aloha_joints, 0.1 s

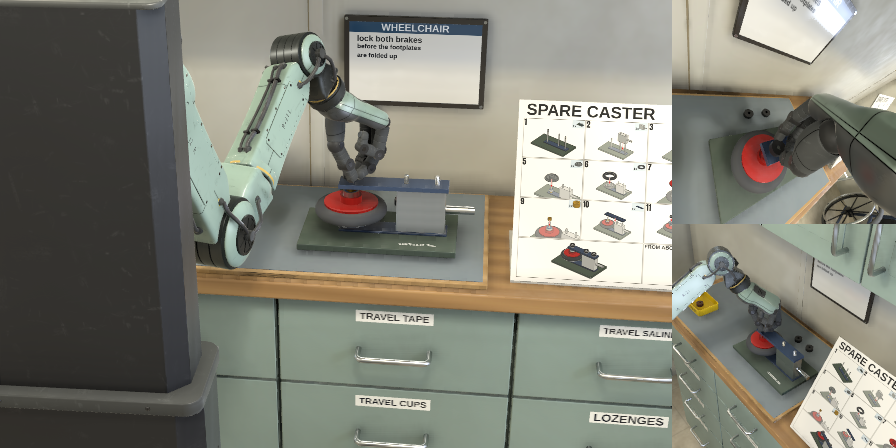R joints 16 24 100 -19 -92 27, 659 -221 1038, 0 0 -100, 66 -75 0, 2, tips 9 45 146, 32 74 150, 7 60 144, -14 52 67. Torso joints 748. Base. Camera -1098 -356 1788, 90 8 -43, 9 -100 0
[0.282, 0.419, 1.749, -0.333, -1.599, 0.465, 0.02, 0.009, 0.045, 0.146, 0.032, 0.074, 0.150, 0.007, 0.060, 0.144, -0.014, 0.052, 0.067, 0.748, 0.000, 0.000, 0.000]

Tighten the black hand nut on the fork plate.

[0.272, 0.426, 1.740, -0.335, -1.598, 0.467, 0.00, 0.023, 0.077, 0.133, 0.028, 0.052, 0.143, 0.007, 0.054, 0.142, -0.014, 0.052, 0.067, 0.748, 0.000, 0.000, 0.000]
